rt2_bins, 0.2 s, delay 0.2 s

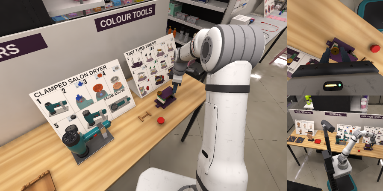R 613 133 96, 0 -1 -100, -100 0 0, 35. Base. Camera 0 170 669, 65 17 -74, 25 -97 0

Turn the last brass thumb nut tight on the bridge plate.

0 128 128 128 128 129 195 174 128 128 128
